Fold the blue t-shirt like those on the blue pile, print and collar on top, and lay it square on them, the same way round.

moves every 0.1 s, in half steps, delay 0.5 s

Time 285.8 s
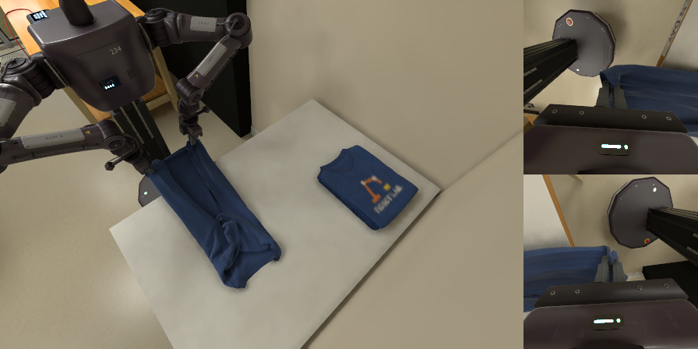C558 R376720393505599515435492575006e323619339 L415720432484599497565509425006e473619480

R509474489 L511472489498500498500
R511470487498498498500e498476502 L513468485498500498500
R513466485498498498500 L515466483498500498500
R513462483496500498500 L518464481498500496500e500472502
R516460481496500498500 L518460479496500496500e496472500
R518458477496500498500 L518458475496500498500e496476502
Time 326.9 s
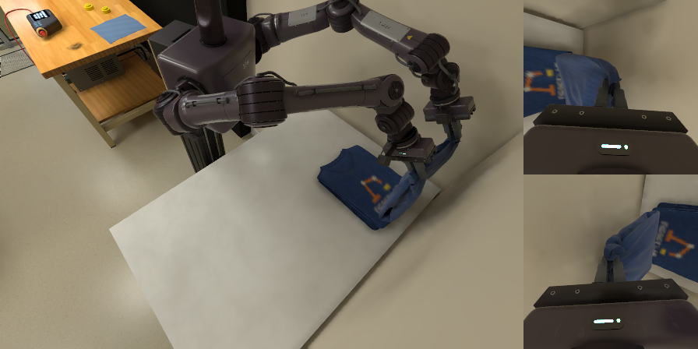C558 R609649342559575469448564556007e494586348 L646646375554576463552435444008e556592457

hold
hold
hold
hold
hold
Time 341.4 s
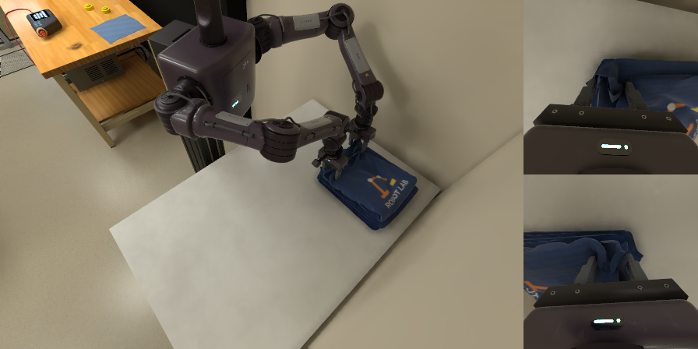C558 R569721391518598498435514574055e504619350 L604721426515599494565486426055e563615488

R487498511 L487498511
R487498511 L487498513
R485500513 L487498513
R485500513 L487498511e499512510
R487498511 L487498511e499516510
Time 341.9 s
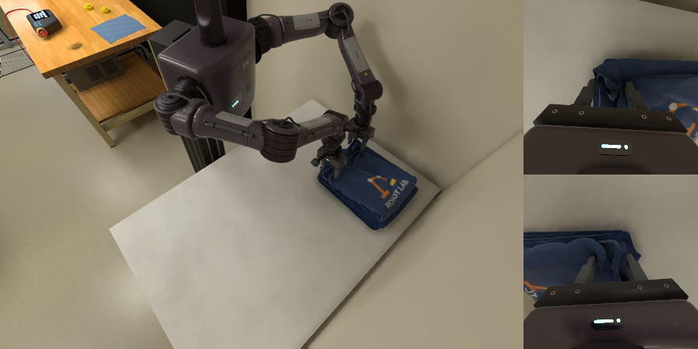C558 R568721392518598498435514574055e504619350 L603721427515599494565486426055e563614490

R489498507 L487498511
R489500507 L489498507
hold
hold
L498498500
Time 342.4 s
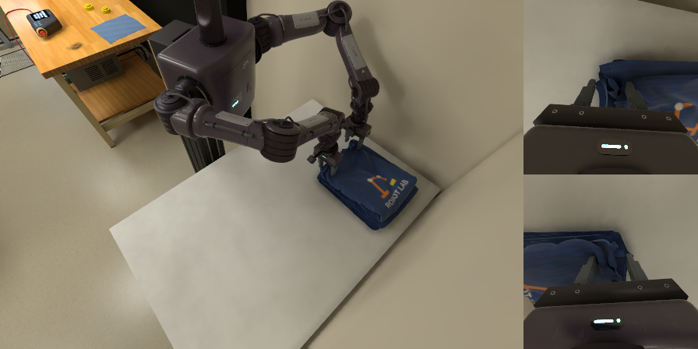C558 R565721396518598498435514574055e504619351 L600721431515599494565486426055e562615494

hold
R496496500 L498496500
R496488500 L498488500
R498480498 L498480498
R498474498 L496474496
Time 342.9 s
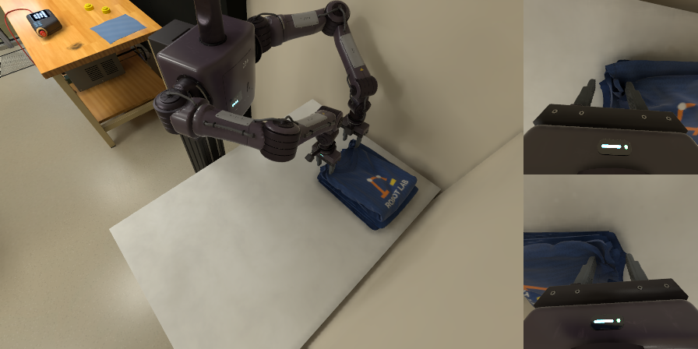C558 R564721397518598498435514574055e505619351 L598721433515599494565486426055e562616496

R498468496500502498503 L498470496502500500503
R496464494 L498464494500500500503
R496462494500500500504 L499460492
R499460492e494472496 L499460492
R499458490500500498503 L499458492502500500503
R499454488 L501454488500500498500
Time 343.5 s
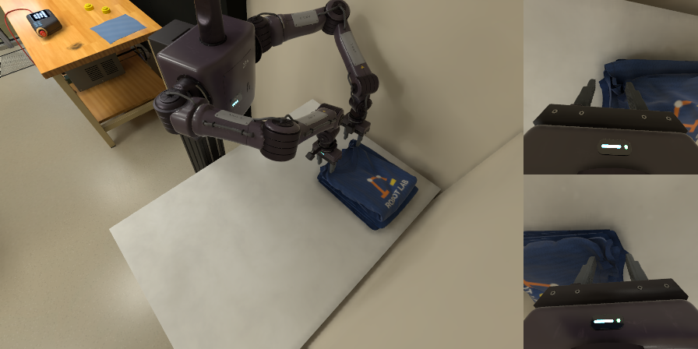C558 R564717397518598498435514574055e504618350 L598717432515599494565486426055e561615497

R497454486502498496503 L501454484500500496506
R499454482 L499454482e501478484
R500454480500500496503 L500452478500500498507e502478480
R500452478500500494500 L502452476500500496500e502480480
R498454474500500494503 L502454476500500496500e502482478
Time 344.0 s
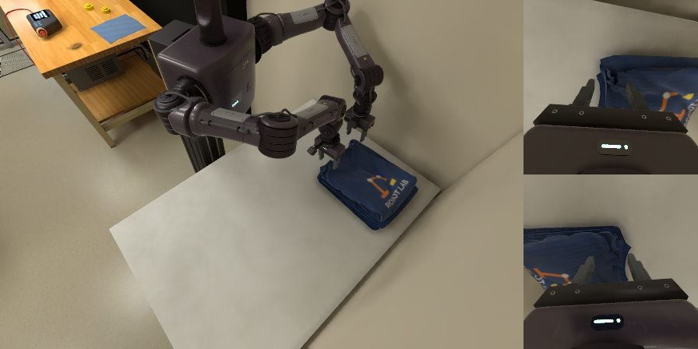C558 R564707395519598498435515575061e502611347 L599707430515599494565486426058e561611497

R498454472500498496500 L502454472500500496500e502482474
R498456470500498496500 L502454470500500496505e502484472
R499456468500500496500 L502456468e500480470
R499458466502500496505 L502458470500498498500e499474468
R499462466502500496500 L500460470500498496500e499474466
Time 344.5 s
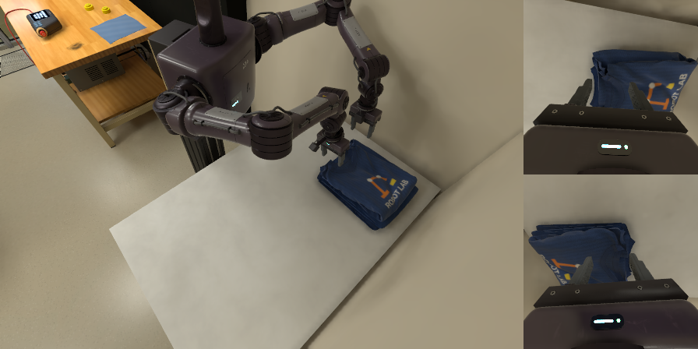C558 R564694390523597499435516574067e498604341 L600694425518598494565484426068e561605495

R499464466500500496500 L500462468498500496505e497472466
R499468466500500496500 L502466468
R499470468500500496504 L502470470500500498500
R498474470 L500474472500500496500e495480463
R498478472500498498500 L500476474e491474465
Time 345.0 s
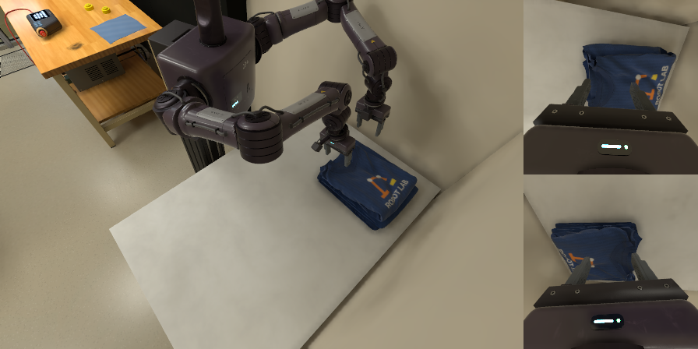C558 R565682382527596500435518574075e491598334 L601683417520598494565482426073e560599488

R498480476 L500478480e494482469
R499484482500500498500 L499484484500500498503
R499490490 L499490492
L498496498
hold
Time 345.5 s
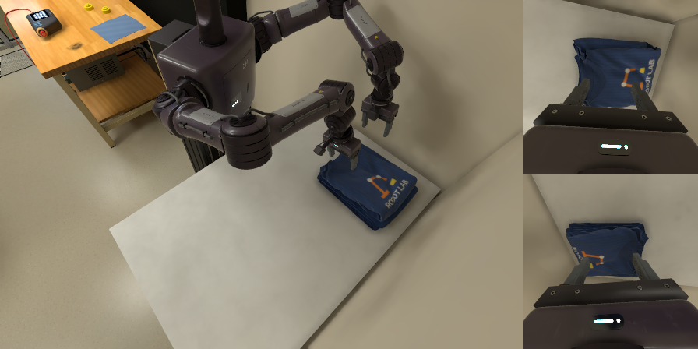C558 R565674373530595500436520574079e485595329 L603674409523597494564480426078e559593481

hold
hold
hold
R486498497 L488498501500498500500
R476496494500498498500 L478496502
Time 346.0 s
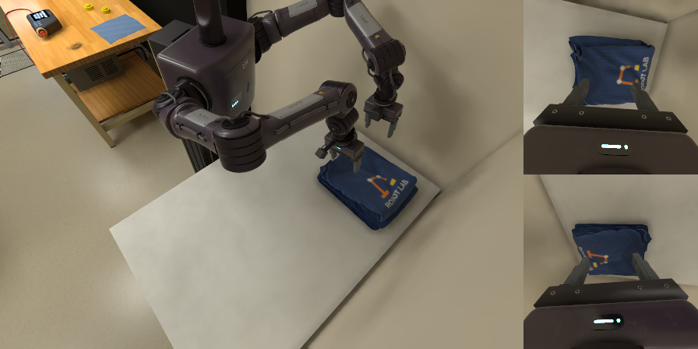C558 R565671369531595501436521574079e483593327 L603671405524597494564479426081e558590477

R468494494500496498500 L468492503500498498500
R461492491 L461492505498496498500
R455492488498496500500 L458492505498494498500
R451492488498494500500 L454492504500494498500e492484503
R449492488500494500500 L449490506500496498500e486472501
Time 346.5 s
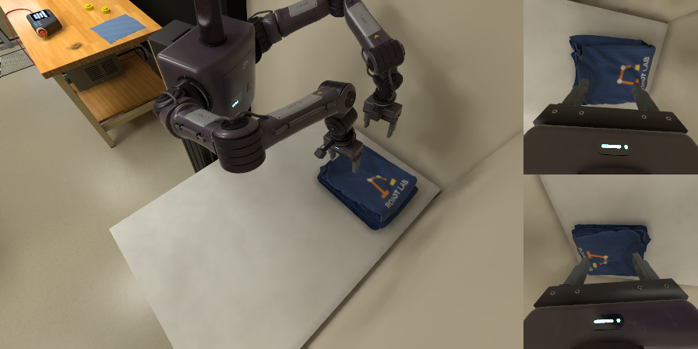C558 R564671368531595501435521574079e482593327 L602671405524597494565479427081e558590477

R445492486500496500500 L443490506500494498500e488478503
R441490485498494498500 L441490505498494500500e490482503
R441490487498494498500 L441490505498494500500e484474501
R441490487500494500500 L443490508500494498500e486476497
R441490487500494500500 L443490508500494498500e490484497
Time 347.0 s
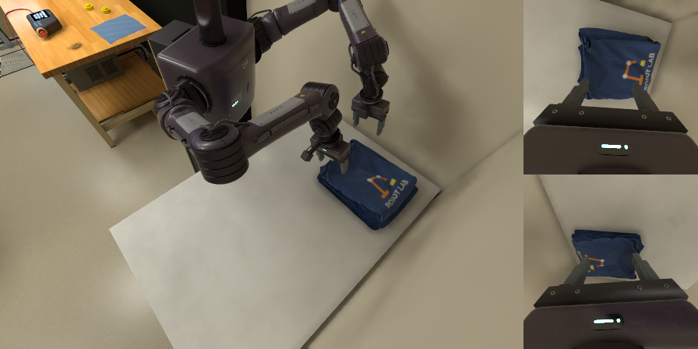C558 R553669366532595501432522570079e474593320 L591669406526596494567477430081e557587481

R443490486498494500500 L443490506500494498500e486480497
R445492488498496500500e449502486 L445490506500494498500e483474491
R447492488500496500500 L449492508500494498500e484478495
R451492490500494500500 L451492506498496500500e490486495
R456492493 L456494505498496500500e492490495
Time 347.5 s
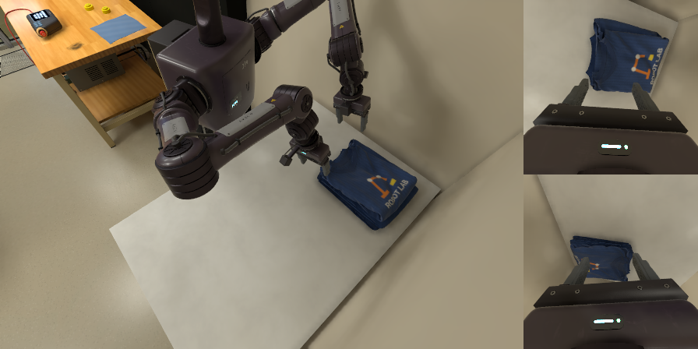C558 R537667361533594502429524566079e460593313 L576666408528596495571475434081e552580483

R462494493498496500500 L463494507500496500500e487482491
R468496494 L469494506500496500500e485480491
R474494496500498500500 L476494504e487482493
R484496499 L486498503e492492495
hold
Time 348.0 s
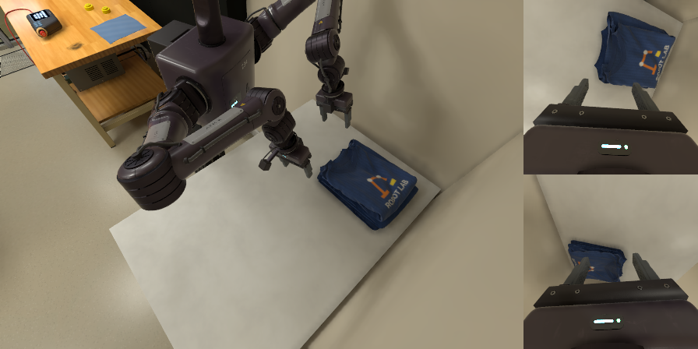C558 R523664358534594503426525563079e445595308 L562664409530595495574473438081e548575482

L500500504500500500500
hold
hold
hold
R498500504
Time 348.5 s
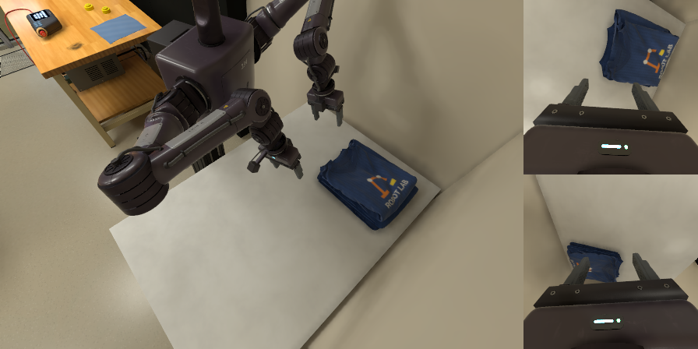C558 R516663356534594504425525561079e436597307 L555663410531595496575473440081e545570481

R500500504
hold
hold
hold
hold
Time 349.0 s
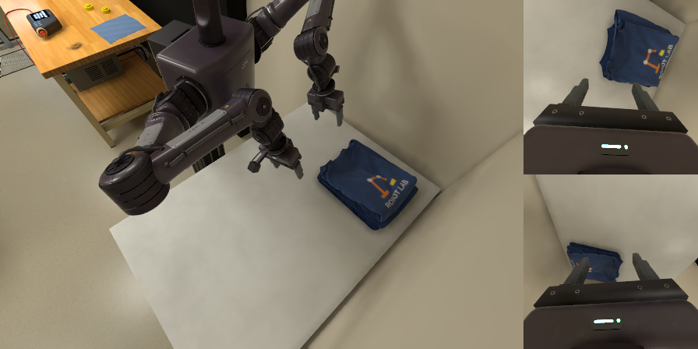C558 R517663356534594503425525561079e436597307 L556663410531595496575473440081e545570481

hold
hold
hold
hold
hold
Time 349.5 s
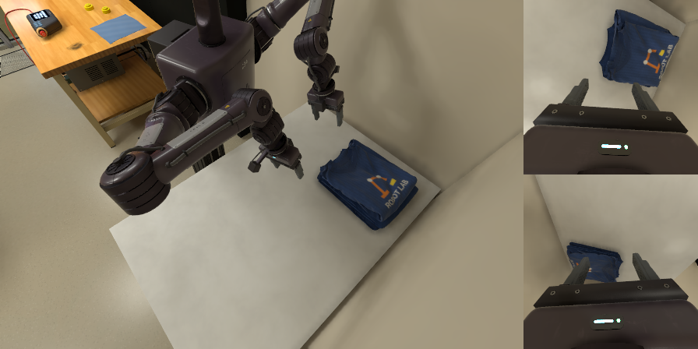C558 R517664356534594503425525561079e437597307 L556663410531595496575473440081e545570481

hold
hold
hold
hold
hold
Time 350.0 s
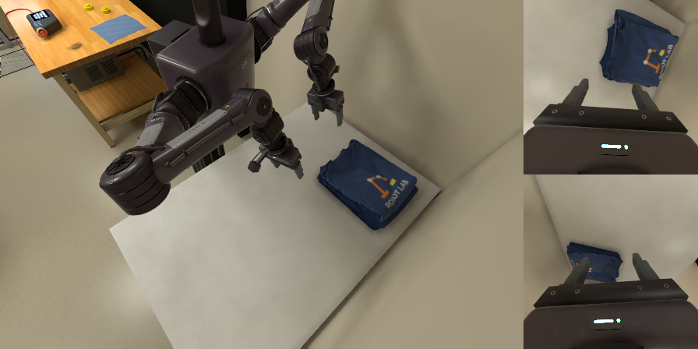C558 R517664356534594503425525561079e437597307 L556663410531595496575473440081e545570481

done
